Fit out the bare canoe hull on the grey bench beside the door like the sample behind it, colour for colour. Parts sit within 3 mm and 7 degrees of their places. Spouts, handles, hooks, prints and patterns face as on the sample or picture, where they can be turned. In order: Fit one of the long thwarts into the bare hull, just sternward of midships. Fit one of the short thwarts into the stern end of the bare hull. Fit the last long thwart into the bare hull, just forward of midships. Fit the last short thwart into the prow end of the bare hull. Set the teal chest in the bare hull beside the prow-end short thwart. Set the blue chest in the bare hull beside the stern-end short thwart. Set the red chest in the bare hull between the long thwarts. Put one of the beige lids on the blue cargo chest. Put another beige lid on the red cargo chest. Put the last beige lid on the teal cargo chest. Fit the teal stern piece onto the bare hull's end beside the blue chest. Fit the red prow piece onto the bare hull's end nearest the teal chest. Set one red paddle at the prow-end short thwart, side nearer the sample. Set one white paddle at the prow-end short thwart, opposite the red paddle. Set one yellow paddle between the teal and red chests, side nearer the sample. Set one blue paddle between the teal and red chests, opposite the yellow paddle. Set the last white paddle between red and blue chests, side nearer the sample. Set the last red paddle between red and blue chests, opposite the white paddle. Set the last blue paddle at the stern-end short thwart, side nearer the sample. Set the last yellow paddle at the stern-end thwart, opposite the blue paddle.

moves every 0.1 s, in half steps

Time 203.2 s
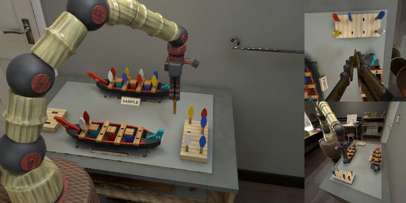C537 R521676499501600500481500402006e456561432

R392470498
R390476498
R388482498
R386486498
R386490498
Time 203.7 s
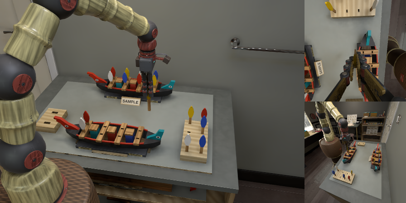C537 R492672498501600500481500402006e439551425

R386496498
R388500498
R388506498
R388512496
R390520496
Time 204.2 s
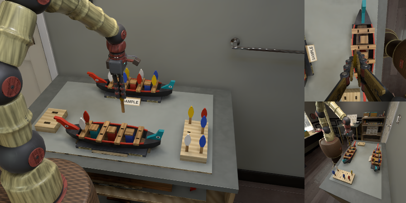C537 R462674498501600500481500402006e425546420

R394528498
R406542497
R422550499
R450554498
R474554499
